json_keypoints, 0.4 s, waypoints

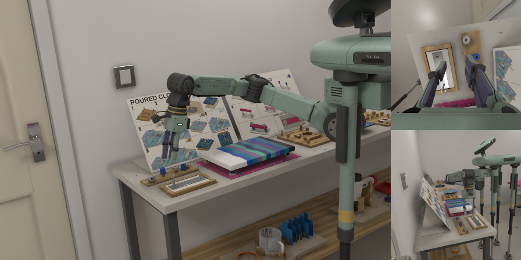R 505 531 101, 8 22 -97, 99 -16 4, 41. Base. Camera -660 1100 539, 83 -48 -26, -52 -85 -9
{"arm": {"points": [496.1, 503.8, 217.8, 475.3, 535.4, 99.9, 535.6, 525.7, 102.5]}, "base": [0.0, 0.0, 0.000]}

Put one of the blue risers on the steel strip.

{"arm": {"points": [544.7, 482.5, 198.9, 534.4, 545.8, 92.9, 592.3, 526.1, 93.2]}}
